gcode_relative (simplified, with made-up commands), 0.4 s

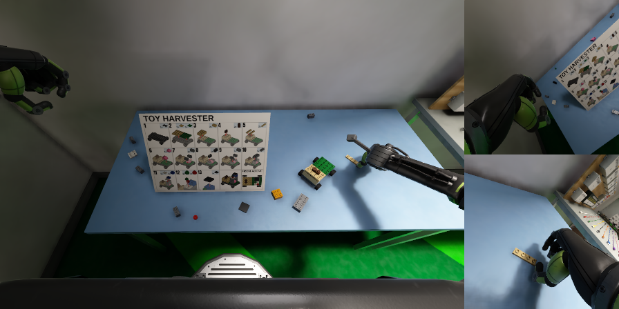R 521 -540 782, 15 -9 -98, 62 -77 16, 17, tips 17 24 107, 17 69 108, 6 43 74, -10 39 65, -22 40 58. L 403 359 1168, -1 -1 -100, -99 17 1, 12, tips 17 -28 106, 17 -66 107, 6 -44 74, -10 -40 66, -21 -39 59. Base. Head 0 54. Camera 95 0 1415, 59 0 -81, 0 -100 0

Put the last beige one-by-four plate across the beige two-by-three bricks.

T1 G91 G1 X-0.5 Y0.4 Z1.2 A4.2 B7.8 C4.9 S11.4
T1 M100 (thumb) 0.0 0.8 -0.5
T1 M100 (index) 0.3 -2.2 -0.4
T1 M100 (middle) 0.1 0.9 -0.2
T1 M100 (ring) 0.0 -0.1 0.3
